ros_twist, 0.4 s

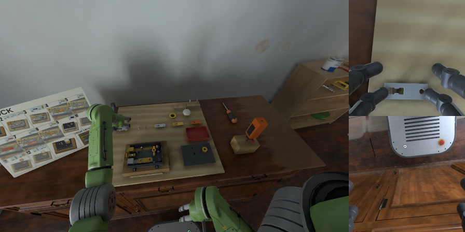R 181 -121 885, 0 0 -100, 9 100 0, 126, tips 18 -74 147, 18 74 147, -18 74 147, -18 -74 147. L 635 236 1000, 50 0 -87, 0 -100 0, 59, tips 18 37 147, 18 -37 146, -18 -32 148, -18 31 148. Base. Camera 111 -10 1600, 68 -8 -73, -12 -99 0

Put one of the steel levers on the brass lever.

right_twist: {linear: {x: 0.000, y: 0.000, z: 0.000}, angular: {x: 0.00, y: 0.00, z: 0.00}}
right_gripper: {position: 0.126}
right_thumb: {thumb_x: 0.000, thumb_y: 0.000, thumb_z: 0.000}
right_index: {index_x: 0.000, index_y: 0.000, index_z: 0.000}
right_middle: {middle_x: 0.000, middle_y: 0.000, middle_z: 0.000}
right_ring: {ring_x: 0.000, ring_y: 0.000, ring_z: 0.000}
left_twist: {linear: {x: -0.054, y: -0.035, z: 0.105}, angular: {x: 0.00, y: 0.00, z: 0.00}}
left_gripper: {position: 0.058}
left_thumb: {thumb_x: 0.000, thumb_y: 0.000, thumb_z: 0.000}
left_index: {index_x: 0.000, index_y: 0.000, index_z: 0.000}
left_middle: {middle_x: 0.000, middle_y: 0.000, middle_z: 0.000}
left_ring: {ring_x: 0.000, ring_y: 0.000, ring_z: 0.000}
cmd_vel: {linear: {x: 0.000, y: 0.000}, angular: {z: 0.000}}
